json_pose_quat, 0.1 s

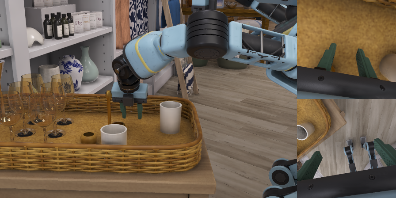R 469 63 310, 0 0 -100, 0 -100 0, 110. L 622 305 49, 12 -36 -93, -95 -32 0, 43. Camera 93 1291 483, 41 -86 -32, -90 -43 1
{"right": {"position": [0.469, 0.063, 0.310], "rotation": [0.000, -1.000, 0.000, 0.000], "gripper": 0.110}, "left": {"position": [0.622, 0.305, 0.049], "rotation": [0.114, 0.796, -0.573, 0.156], "gripper": 0.043}}

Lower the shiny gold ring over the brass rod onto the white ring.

{"left": {"position": [0.623, 0.314, 0.062], "rotation": [0.069, 0.798, -0.591, 0.093], "gripper": 0.068}}
